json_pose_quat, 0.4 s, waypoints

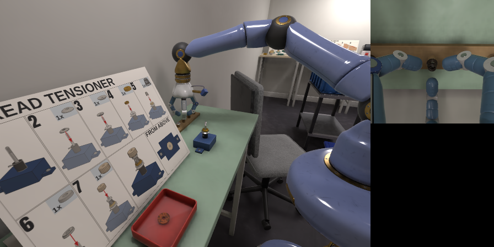R 558 -277 37, -1 0 -100, 74 67 0, 31, tips 0 -24 132, 20 12 132, -20 11 133. Base. Camera 438 436 357, 14 -89 -44, -99 -15 -1
{"arm": {"position": [0.558, -0.277, 0.037], "rotation": [0.005, -0.407, -0.913, 0.000], "gripper": 0.031, "thumb": [0.000, -0.024, 0.132], "index": [0.020, 0.012, 0.132], "middle": [-0.020, 0.011, 0.133]}, "base": [0.000, 0.000, 0.000]}

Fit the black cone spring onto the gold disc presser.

{"arm": {"position": [0.559, -0.276, 0.027], "rotation": [0.001, -0.407, -0.913, 0.002], "middle": [-0.020, 0.012, 0.133]}}
